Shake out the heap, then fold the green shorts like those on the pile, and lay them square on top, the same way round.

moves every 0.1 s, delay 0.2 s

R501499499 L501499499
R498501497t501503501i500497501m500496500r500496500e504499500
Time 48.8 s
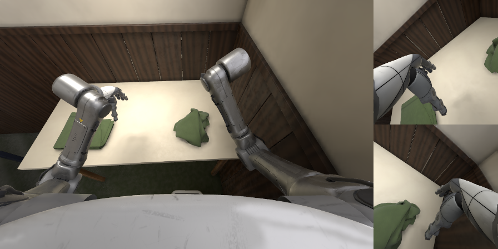C557 R539612367500600500501500600104t509490633i525612635m507613635r489613631e573626295 L432620348500600500499500400104t509510633i525388635m506387635r489387631e398626265

R492505495t501507501i500493501m500493500r500493500e509499500
R486510491t502510500i500490500m500490500r500490500e514500499
R480515488t502509500i500491499m500495500r500495500e516500499
R475521486t500502499i500498499m500495500r500495500e515500498
R472525485t500502500i500498500m500496500r500496500e504505492
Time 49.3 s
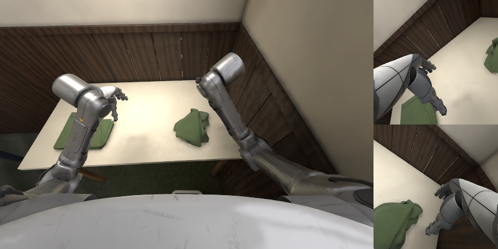C557 R535614365500600500501500600091t510498634i525604636m506606635r489606631e576626294 L432620348500600500499500400104t509510633i525388635m506387635r489387631e398626265

R472528485t500505500i500497500m500498500e501505492
R473529486t501513501i500492501m500497500e503505493
R476531487t500503500i500498500m500499500e499507489
R479533487t499496500i500502500e494510485
R481533488e495510485
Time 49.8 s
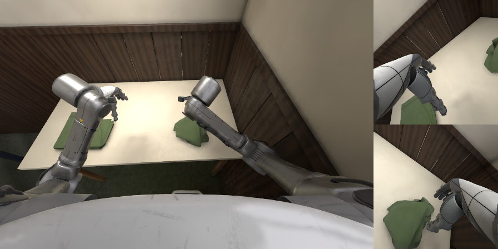C557 R519630357501600500501500600072t512509634i525595636m506599635r489600631e580628291 L432620348500600500499500400104t509510633i525388635m506387635r489387631e398626266

R483533489e504505492
R486535491e508502495
R489537492e504505491
R490536493e500507488
R492533493
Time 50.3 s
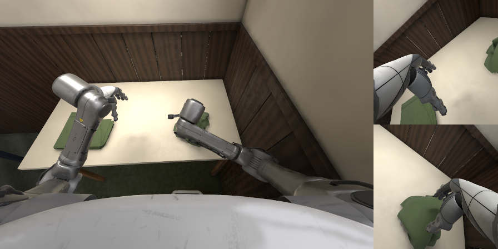C557 R509650352500600500501500600080t511503634i525599636m506599635r489600631e580631285 L432620348500600500499500400104t509510633i525388635m506387635r489387631e398626266

R495527495
R497520496
R499511498
R500504499501500500500
R501500499
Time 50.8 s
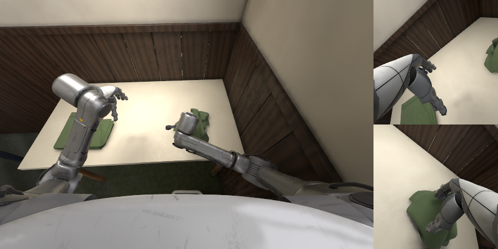C557 R505665349500600499501501600080t511503634i525599636m506599635r489600631e579635279 L432620348500600500499500400104t509510633i525388635m506387635r489387631e398626266

hold
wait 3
R502498498
hold
hold
hold
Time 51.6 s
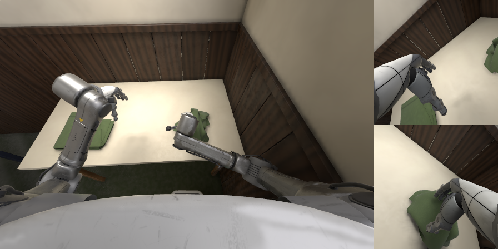C557 R506665349500600500501500600080t511503634i525599636m506599635r489600631e579635279 L432620348500600500499500400104t509510633i525388635m506387635r489387631e398626266

R501503499501500500500
R501507499503500500500
R501513498504500500500
R501517497506500500500
R501521497508500500500e506503490
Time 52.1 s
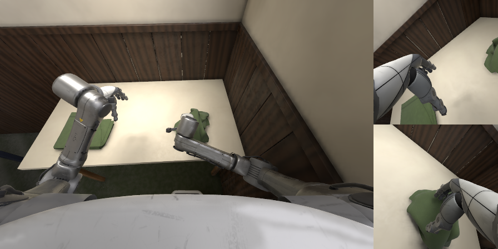C557 R506667349500600503501497600080t511503634i525599636m506599635r489600631e580635278 L432620348500600500499500400104t509510633i525388635m506387635r489387631e398626266

R501524497508500501500e506503490
R501523497508500501500e505504490
R501520497507500500500
R501515497505500500500
R501510498504500501500
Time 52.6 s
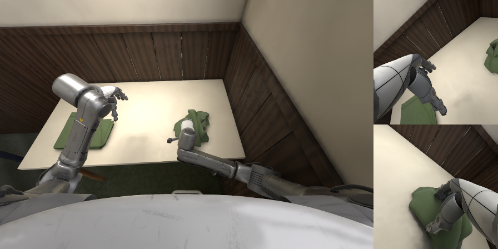C557 R506679348501599516501484599080t511503634i525599636m506599635r489600631e582637272 L432620348500600500499500400104t509510633i525388635m506387635r489387631e398626266

R501505499
hold
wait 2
Rt500502500i500497500m500496500r500496500
Rt501503500i500496500m500495500r500495500
Ri500495500m500495500r500495500
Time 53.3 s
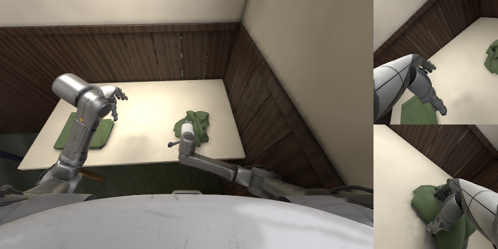C557 R506683348500598521501479598080t511503634i525599636m506599635r489600631e582638270 L432620348500600500499500400104t509510633i525388635m506387635r489387631e398626266

Rt501503500i500495500m500495500r500495500
Rt501504500i500495500m500495500r500495500
Ri500495500m500495500r500495500
Rt501504500i500495500m500495500r500495500
Rt501504500i500495500m500495500r500495500
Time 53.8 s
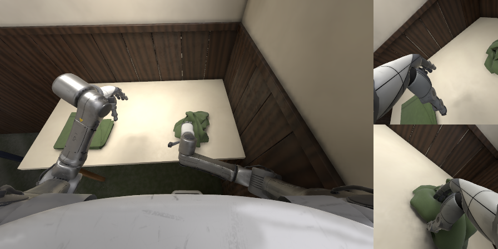C557 R506683348500598521501479598069t511507634i525592635m506592635r489593631e582638270 L432620348500600500499500400104t509510633i525388635m506387635r489387631e398626266

Rt501504500i500495500m500495500r500495500
Rt501504500i500495500m500495500r500495500
Rt501505500i500495500m500495500r500495500
Rt501505500i500495500m500495500r500495500
Rt501505500i500495500m500495500r500495500
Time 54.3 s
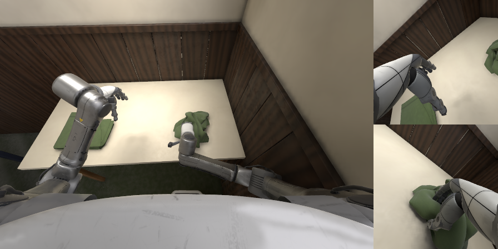C557 R506683348500598521501479598056t512512634i525584636m506585636r489587631e582638270 L432620348500600500499500400104t509510633i525388635m506387635r489387631e398626266

Rt501505500i500495500m500494500r500495500
Rt501505500i500494500m500494500r500495500
Rt501505500i500494500m500494500r500495500
Rt501505500i500494500m500494500r500495500
Rt501505500i500494500m500494499r500495500
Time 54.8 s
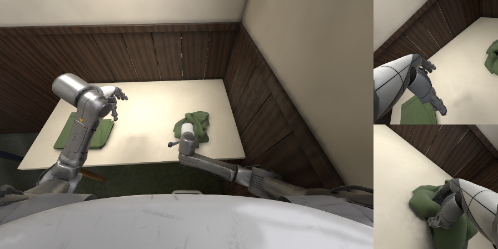C557 R506683348500598521501479598041t513519634i525576636m506577636r489580631e582638270 L432620348500600500499500400104t509510633i525388635m506387635r489387631e398626266

Rt501505500i500494500m500493499r500495500
Rt501505500i500493499m500494499r500495500
Rt501505500i500493500m500494500r500495500
Rt501506500i500493500m500494500r500495500
Rt501506500i500493500m500494500r499494500
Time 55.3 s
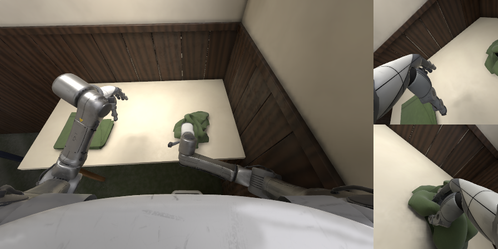C557 R506683348500598521501479598028t514524634i525567636m506569636r489573631e582638270 L432620348500600500499500400104t509510633i525388635m506387635r489387631e398626266

Rt501507500i500492499m500493499r499494500
Rt501508500i500491499m500493499r500494500
Rt501504499i499491499m500493499r500494499
Rm500493499r500494499
Ri499496499m500492499r500494499
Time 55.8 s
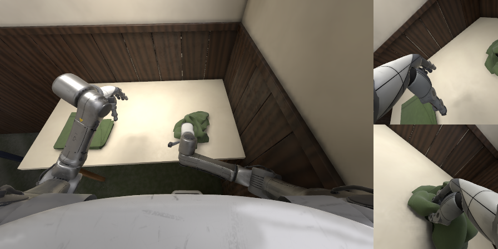C557 R506683348500598521501479598019t515527635i526561637m507563636r489566632e582638270 L432620348500600500499500400104t509510633i525388635m506387635r489387631e398626266

Ri499498499m500492499r500495500
Rm500492499r500495500
Rt502514497i499492497m499495497r500493500
Rt503529492i497485494m499492495r500492499
Rt505542485i495480490m499489493r500494499
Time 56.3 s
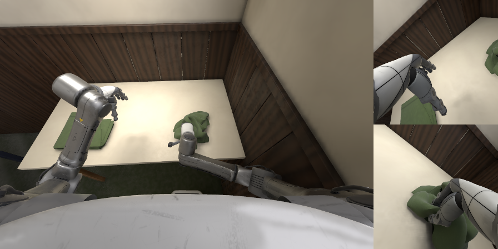C557 R506683348500598521501479598015t514524635i525555636m507556637r489558632e582638270 L432620348500600500499500400104t509510633i525388635m506387635r489387631e398626266

Rt505543483i494480490m499488493
Rt505542483r500492496
Rt505541483i493478489m499487493
Rt505541483m500486493
Rt505542483m499485493
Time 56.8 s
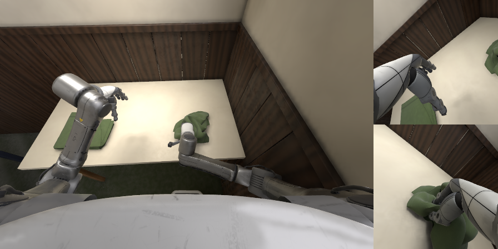C557 R506683349500598521501479598008t515530634i525553635m506556636r488555632e582638270 L432620349500600500499500400104t509510633i525388635m506387635r489387631e398626266

Rt505543482
R500499499t506543482
R500493500501499500500t506543482 L501498499501501500500
R500485500t506543482 L502498498502503500500
R500475501502499500500t506543482 L503498497503504500500
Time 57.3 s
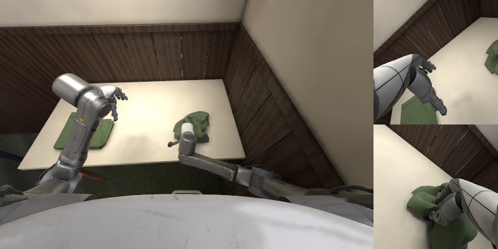C557 R506682349500598521501479598007t515530634i526552635m503554636r488553631e582638270 L432620349500600500499500400104t509510633i525388635m506387635r489387631e398626266

R500466501503498500500t506543482e504495508 L503497497504505500500
R499458502504498501500t506543482r501495498e504494512 L503497497504506499500
R499454503504498500500t506543482e502494513 L503497497505507499500
R500453503504498500500t506543482e500494514 L503497497505507499500
R500453502504498500500t506543482m502486492e499493515 L503497497505507499500
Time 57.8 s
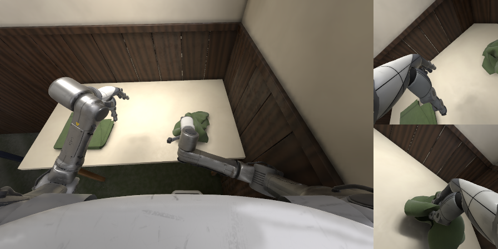C557 R505665350499597526498474597007t515530634i526552635m503554636r488552631e584637273 L433619348501600506490506401104t509510633i525388635m506387635r489387631e397626262

R500454502504498500500t506543482e498493516 L503498497505507499500
R500454503504498500500t506543482e497492518 L503497497505507500500
R501454503505497500500t506543482r500494497e498491518 L502498497505507499500
R501453503507497501500t506543482e499491517 L502498497505507498500
R501454502509497501500t506543482e502491516 L502497497505508498500
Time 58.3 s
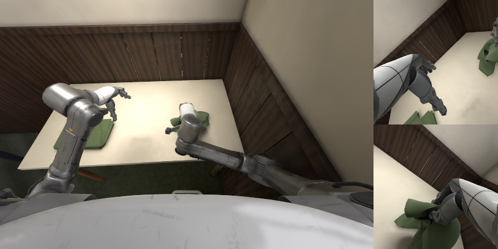C557 R504640352497594533493467594007t515530634i526552635m507554637r489553632e584633281 L434618347504599515476516404104t509510633i525388635m506387635r489387631e395627256

R502454502510496501500t506543482e504490515 L502497496505508498500
R502454502511495502500t506543482e505489515 L502498496505508498500
R502454502512495502500t506543482e506489516 L502498496505508497500
R503454503512496502500t506543482e506487517 L503498497505508497500
R506455506511496502500t506543482e505486517 L505498498504508498500
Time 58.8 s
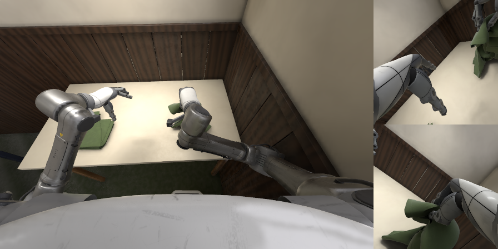C557 R504615354491587549487451586007t515530635i526552635m507554637r488552632e586628289 L435617347511597523463526411104t509510633i525388635m506387635r489387631e393627249

R507455507511496502500t506543482e505485518 L506498498504508498500
R506499500500500501500t506543482 L505499501499498501500
Rt506543481
Rt506543481
Rt506543481 L505498500
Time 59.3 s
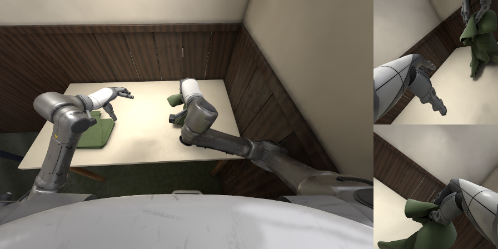C557 R506605356488583555486444582007t515531635i526552635m507554637r488552632e590625293 L437617347514595526458530414104t509510633i525388635m506387635r489387631e394626246

Rt506543482
R505499499t506543482e493502499
Rt506543481e490506495
Rt506543481e488507494
Rt506543481e489507494
